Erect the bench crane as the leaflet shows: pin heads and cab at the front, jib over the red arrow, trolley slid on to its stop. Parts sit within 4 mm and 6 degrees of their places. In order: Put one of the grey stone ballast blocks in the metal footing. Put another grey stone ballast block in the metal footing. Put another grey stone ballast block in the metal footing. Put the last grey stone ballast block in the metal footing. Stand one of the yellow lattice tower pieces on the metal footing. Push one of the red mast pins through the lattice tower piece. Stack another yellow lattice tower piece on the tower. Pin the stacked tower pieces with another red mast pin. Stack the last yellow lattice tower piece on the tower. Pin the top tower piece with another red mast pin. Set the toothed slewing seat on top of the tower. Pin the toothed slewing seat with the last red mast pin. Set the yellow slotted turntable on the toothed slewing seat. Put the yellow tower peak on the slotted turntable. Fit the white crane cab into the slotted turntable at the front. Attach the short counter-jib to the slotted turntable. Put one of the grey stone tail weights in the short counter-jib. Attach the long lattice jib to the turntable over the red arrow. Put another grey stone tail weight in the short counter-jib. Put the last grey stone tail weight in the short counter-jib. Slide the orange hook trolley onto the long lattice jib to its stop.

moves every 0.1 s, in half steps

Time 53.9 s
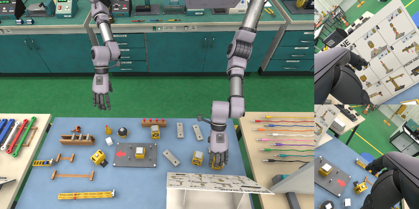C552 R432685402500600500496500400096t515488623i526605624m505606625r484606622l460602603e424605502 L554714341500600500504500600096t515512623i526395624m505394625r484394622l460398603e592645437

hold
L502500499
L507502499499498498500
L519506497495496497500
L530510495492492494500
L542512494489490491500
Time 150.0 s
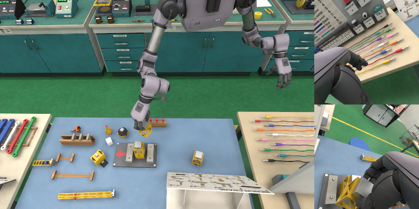C552 R475708378501600502449503414033t515524624i523572625m505571625r488543556l472540551e475695471 L665709450500600500477500597096t515512623i526395624m505394625r484394622l460398603e656698547

R476466459498464500500
R472476458498462501500
R470480455498462501500
R471486460496464499500
R474496464496466499500
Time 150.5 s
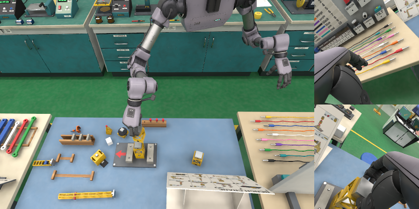C552 R467703367500600501480501402033t515524624i523572625m505571625r488543556l472540551e463685466 L665709450500600500477500597096t515512623i526395624m505394625r484394622l460398603e656698547

R480512474496468499500
R488526482498474500500
R494536492500484500500
R499534498498492501500
R500522500
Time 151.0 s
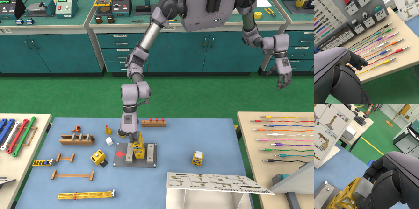C552 R465709364500600500497500400033t515524624i523572625m505571625r488543556l472540551e460683467 L665709450500600500477500597096t515512623i526395624m505394625r484394622l460398603e656698547

R500508500500500500500
hold
hold
hold
R502500500
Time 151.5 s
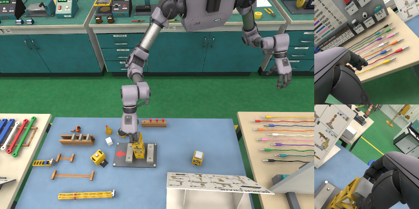C552 R465710364500600500496500400033t515524624i523572625m505571625r488543556l472540551e461683467 L665709450500600500477500597096t515512623i526395624m505394625r484394622l460398603e656698546

R502504500498498501500
R502506500498496501500
R501506502500496502500
R500508500
R500510500
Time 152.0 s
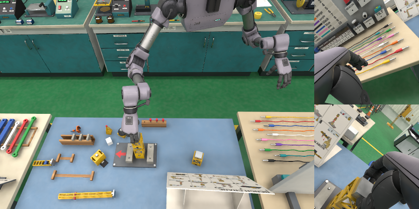C552 R466712364499600499499499400033t515524624i523572625m505571625r488543556l472540551e461684467 L665709450500600500477500597096t515512623i526395624m505394625r484394622l460398603e656698546

R500510500
R500512500
R498512500
R500512500
R500510500
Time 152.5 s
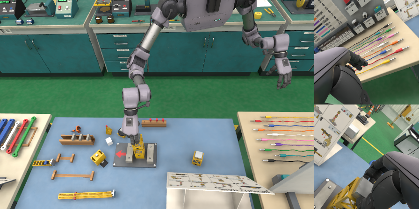C552 R465715364499600499499499400033t515524624i523572625m505571625r488543556l472540551e462685468 L665709450500600500477500597096t515512623i526395624m505394625r484394622l460398603e656698546

R500510498
R500510498
R500510498
R500512500
R500510500
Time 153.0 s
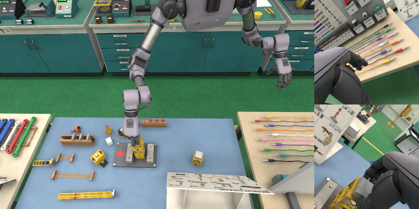C552 R465718364499600499499499400033t515523624i523572625m505571625r488543556l472540551e463686468 L665709450500600500477500597096t515512623i526395624m505394625r484394622l460398603e656698546

R500506500
hold
R500500500
hold
R500500500
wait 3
Rt500514497i500493499m500493498
R500498500t500502500i500499500m500499500
Rt500499500i500501500m500501500
hold
Rt500500499i500501500m500501500
R500496500t500499500i500501500
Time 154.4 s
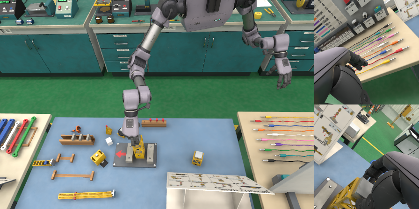C552 R465718364499600499499499400037t515521624i523573625m505573626r488543556l472540551e463686468 L665709450500600500477500597096t515512623i526395624m505394625r484394622l460398603e656698546

R500482500t500496500i500504500m500504500
R501464502500500502500t501500500i500498500m500497499r500497510l501498509
R503448511500504506500t500501500i500495500m500494500
R510442525501510513500t500501500m500495500
R518458552501516521500i500495500m500496500
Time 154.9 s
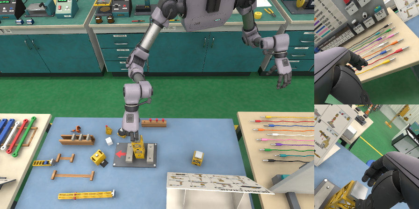C552 R466708366495600499495499400035t515520624i523571625m505570626r489540566l473538560e461684468 L665709450500600500477500597096t515512623i526395624m505394625r484394622l460398603e656698546

R523480578504520526500t501509499i500496500m500497499r500500499l500500499
R525510595508524527500t500501500i500499500m500498500r500500501l500499500
R525530597508524527500t500503500i500499500r500500501
R521550588510524525500t500502500i500498500m500498500r500500501
R520568582512524526500t501512498i499493499m500494498r500500497l500501498
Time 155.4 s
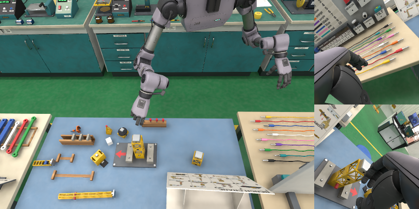C552 R471710388473596506476500403027t515524624i522567625m505567625r489540567l473537560e472696481 L665709450500600500477500597096t515512623i526395624m505394625r484394622l460398603e656699546

R520578575512524526500t500502500i500501500m500501500r500500499l500501500
R521582571511524528500i500502500
R521582571511524528500l500500501
R522578568512522526500i500501500m500501500r500500501
R519570563511520523500
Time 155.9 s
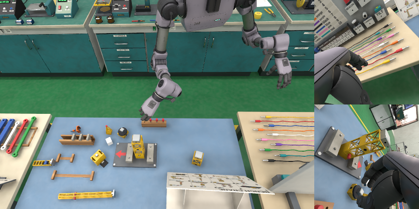C552 R476729407455586523456501410025t515527624i522567625m505568625r489540566l473538560e497707495 L665709450500600500477500597096t515512623i526395624m505394625r484394622l460398603e656699546

R516560552509516521500
R511544538506512516500
R508530527505508512500
R505516514
hold
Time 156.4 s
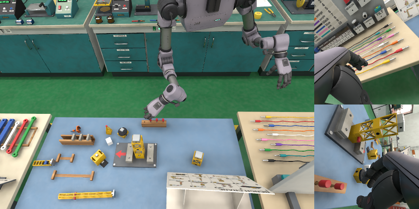C552 R478739416447579532447500415026t515527624i522567625m505567625r489540566l473538560e506709501 L665709450500600500477500597096t515512623i526395624m505394625r484394622l460398603e656699546

R500500500
hold
R500502500
R505518497500502500500
R508536494502502499500
R510548492
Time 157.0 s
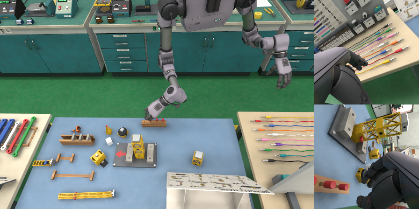C552 R479743416448579533447500415026t515527624i522567625m505567625r489540566l473538560e507709501 L665709450500600500477500597096t515512623i526395624m505394625r484394622l460398603e656698547

R508552494500502498500t500501500i500498500m500499500
R505548497t500505500i500495500m500495500
R502536499
R500520500t500504500i500495500m500495500
Rt500504500i500495500m500495500
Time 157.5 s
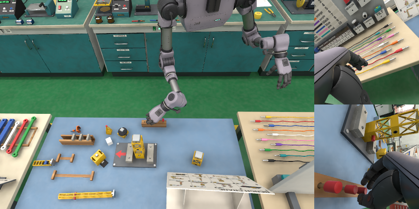C552 R480753415449579534446501416016t515531624i522562625m505562625r489540566l473538560e508709499 L665709450500600500477500597096t515512623i526395624m505394625r484394622l460398603e656698547

R500500500i500495500m500495500
Rt500504500i500495500m500495500
Rt500499500i500498500m500495500
Ri500500499m500497500
Rt500506498i500497499m500499499l500500499
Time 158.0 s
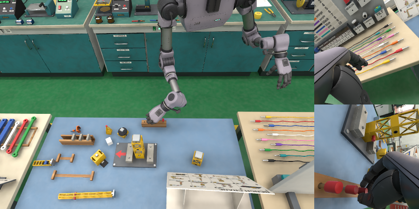C552 R480753415449579534446501416010t515531625i521558625m505556626r489540566l473538560e508709500 L665709450500600500477500597096t515512623i526395624m505394625r484394622l460398603e656698546

Rt501513496i500494498m500498498r500500497l500500497
R500496500t501510498i500496499m500499499
R500480500i500495498m500497498r500500497l500500498
R500460500t501508498i500494498m500496498r500500497l500500498
R498440500496502499500t501509497r500500497l500500498
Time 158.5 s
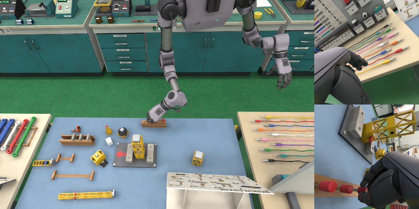C552 R480749415449579533446501416008t515534624i521558625m505557625r489540562l473538556e508709500 L665709450500600500477500597096t515512623i526395624m505394625r484394622l460398603e656698546

R498432500490504498500r500500497l500500498
R496446499481508493500r500501497l500500498
R493466496473510491500t501510497i499493498l500501498
R489484493468514490500m500495498r500501498l500501498
R488494491464514489500t501511497r500501498l500501498
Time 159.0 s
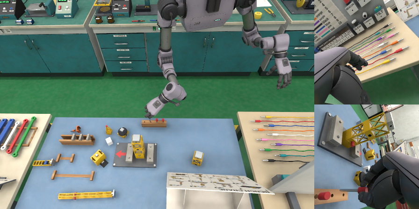C552 R479738414456587521440489421007t515535624i521557625m505557625r488541558l473539553e505709503 L665709450500600500477500597096t515512623i526395624m505394625r484394622l460398603e656698547

R486498488464514489500l500501498
R486500490464514489500r500501499
R486498490464514487500i499493497r500501499l500501499
R488500491464512487500
R486498490464512489500
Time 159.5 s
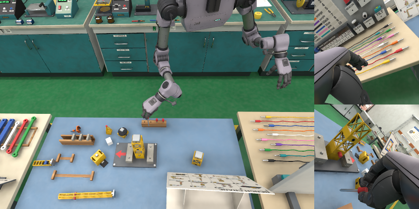C552 R476738410467594496429473435007t515535624i521557625m505556625r488543556l472540551e498708508 L665709450500600500477500597096t515512623i526395624m505394625r484394622l460398603e656698547

R486500490464514489500
R486500490464514487500
R486500490464514487500
R486500490464514487500
R488502491464512487500
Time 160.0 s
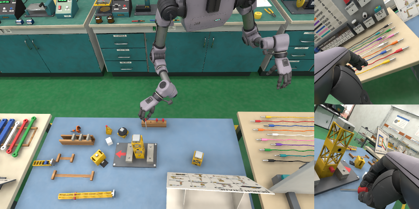C552 R473738406475592469418463456007t515535624i521557625m505556625r488543556l472540551e492706513 L665709450500600500477500597096t515512623i526395624m505394625r484394622l460398603e656698547

R488502491464512487500
R486502490464514487500
R486500490465514485500
R486500490465512485500
R486500490464512487500
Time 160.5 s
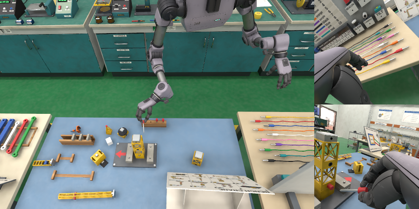C552 R470737403481581444410463477007t515535624i521557625m505556625r488543556l472540551e488705516 L665709450500600500477500597096t515512623i526395624m505394625r484394622l460398603e656698546

R488502491464512487500
R489500487465514485500
R490502483465514485500
R490500473466512487500
R494502466472508489500
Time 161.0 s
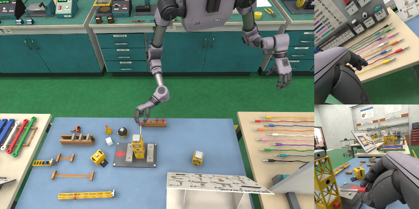C552 R467737398482562424404471499007t515535624i521557625m505556625r488543556l472540551e487705513 L665709450500600500477500597096t515512623i526395624m505394625r484394622l460398603e656698546

R497500462484506492500
R499500463
R500500477498500500500
hold
hold
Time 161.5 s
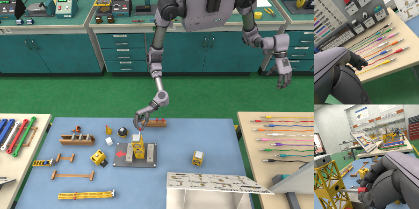C552 R466737391482556419403474503007t515535624i521557625m505556625r488543556l472540551e488706507 L665709450500600500477500597096t515512623i526395624m505394625r484394622l460398603e656698546

hold
R500500498
R499500498496502501500
R499500496492502500500
R501502496492502500500
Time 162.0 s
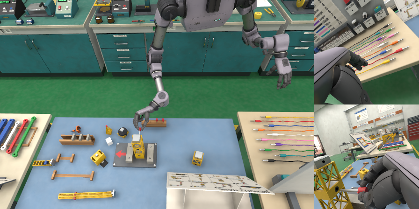C552 R466737390482554418404474505007t515535624i521557625m505556625r488543556l472540551e488706507 L665709450500600500477500597096t515512623i526395624m505394625r484394622l460398603e656698546

R501502496492500500500
R499500496
hold
R500498494
R501500490
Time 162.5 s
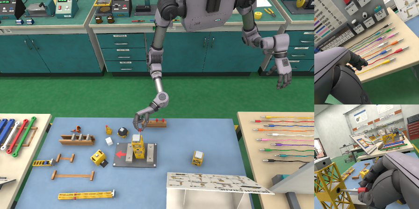C552 R466737389482551416404474506007t515535624i521557625m505556625r488543556l472540551e488706506 L665709450500600500477500597096t515512623i526395624m505394625r484394622l460398603e656698546

R501500488
R499500487
R499500489
R499500489
R501500490
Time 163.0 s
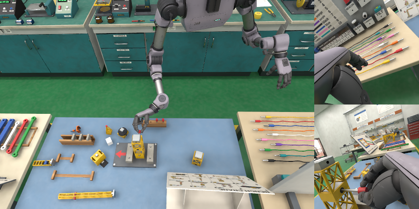C552 R466737386482551416404474505007t515535624i521557625m505556625r488543556l472540551e488706503 L665709450500600500477500597096t515512623i526395624m505394625r484394622l460398603e656698546

R501498488
R501500488
R499500489
R499500489
R499500489
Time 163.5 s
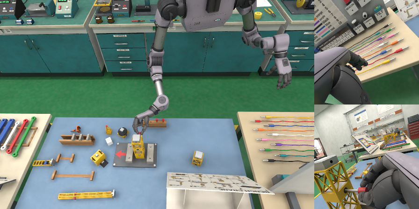C552 R466737383482551416404474505007t515535624i521557625m505556625r488543556l472540551e489706500 L665709450500600500477500597096t515512623i526395624m505394625r484394622l460398603e656698546

R501500488
R501500488
R501500490
R499500489
R499500489
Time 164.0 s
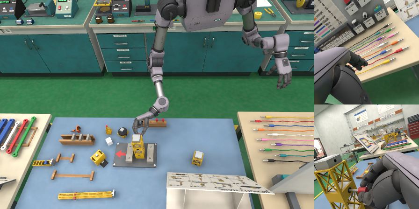C552 R466737380482551416404474506007t515535624i521557625m505556625r488543556l472540551e490706497 L665709450500600500477500597096t515512623i526395624m505394625r484394622l460398603e656698546

R499498487
R501500488
R501500488
R501500490
R499500489
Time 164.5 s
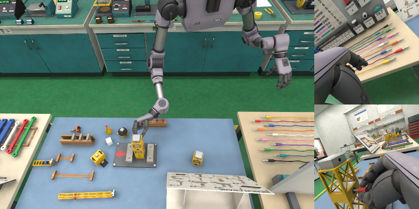C552 R466737377482551416404474505007t515535624i521557625m505556625r488543556l472540551e490706494 L665709450500600500477500597096t515512623i526395624m505394625r484394622l460398603e656698546

R499500489
R499500489
R501500488
R501500488
R499500487
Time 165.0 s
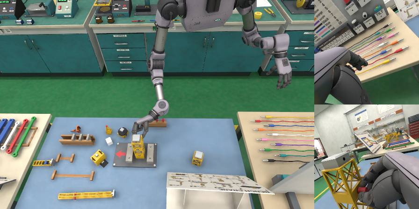C552 R466737374482551416404474505007t515535624i521557625m505556625r488543556l472540551e491706491 L665709450500600500477500597096t515512623i526395624m505394625r484394622l460398603e656698546

R499500489
R500500500t502512496i499493497m500496498
hold
hold
hold
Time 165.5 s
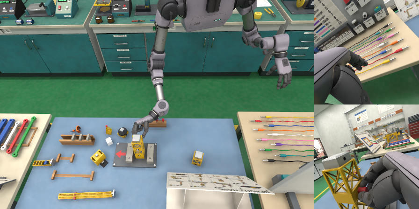C552 R466737374482551416404474506007t515535624i521557625m505556625r488543556l472540551e491706491 L665709450500600500477500597096t515512623i526395624m505394625r484394622l460398603e656698546

R500500500
hold
Rt501508498i500495499m500498499
R499500498t500502500i500499500m500499500
Rt500499500i500501500m500501500
hold
Rt500500499i500502500m500501500
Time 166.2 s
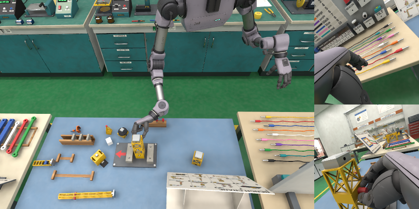C552 R466737374482551416404474506010t515533624i521558625m505558625r488543556l472540551e491706491 L665709450500600500477500597096t515512623i526395624m505394625r484394622l460398603e656698546

Rt500499500m500501500
Rt500497500i500505500m500504500
Rt500492500i501510500m500509500r500499504l500499503
R501496502t500494500i501512501r500498506l500499504
R506488518t500497500i501511501r500497507l500499504
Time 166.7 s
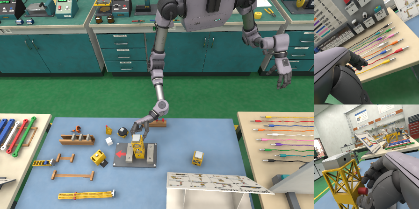C552 R466736374482551416404474505026t515526624i522568625m505566625r489541560l473539554e491706491 L665709450500600500477500597096t515512623i526395624m505394625r484394622l460398603e656698546

R512480534501498502500r500499505l500499505
R524476545509492504500t500497500m500504500r500500504
R537476542517486506500t500493500i500504500m500507500l500499504
R557484527522480510500t500490500i501506500m500510500l500499502
R570494508526476511500t500489500i501508500m500511500r500500501
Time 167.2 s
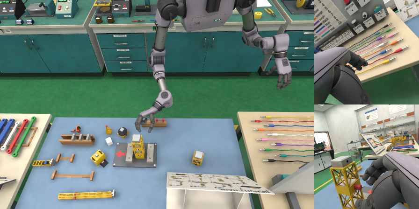C552 R476732384487561421405469491043t515518624i523576625m505575625r489540565l473538559e492707502 L665709451500600500477500597096t515512623i526395624m505394625r484394622l460398603e656698546

R577502491526474511500t500493500m500507500
R577504481527474509500
R573504473527474509500
R568502468527472509500
R565504463526472511500
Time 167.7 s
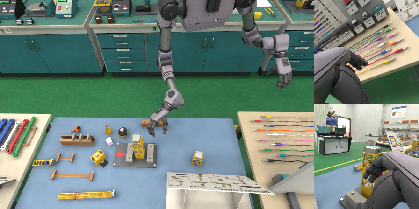C552 R495733378498577437414467462052t515513624i524581625m505581625r489540566l473537560e505708499 L665709450500600500477500597096t515512623i526395624m505394625r484394622l460398603e656699546

R562504460526472511500
R562504458529472509500
R564502459529472509500
R564502459527472509500
R563504463527472509500
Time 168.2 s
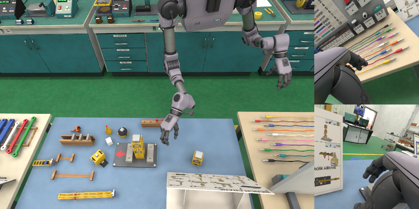C552 R511735368504590457429473435052t515513624i524581625m505581625r489540566l473537560e516707487 L665709450500600500477500597096t515512623i526395624m505394625r484394622l460398603e656699546

R561504462527472509500
R561502462527472509500
R561502462527474509500
R563502463527472509500
R564500467525472508500
